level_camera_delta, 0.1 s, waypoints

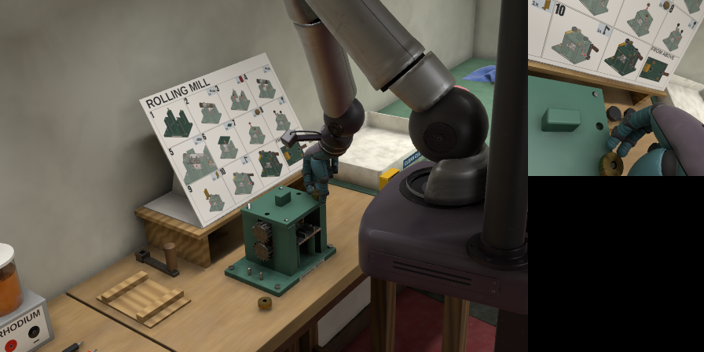R 74 642 1287, 0 100 0, -29 0 96, 35, tips 14 22 124, 24 72 125, 6 72 125, -10 40 66, -21 39 59. Camera 798, -3 42 91, 100 6 0

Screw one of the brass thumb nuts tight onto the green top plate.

R501500502501546499501t500500500i500500500m500500500l500500500
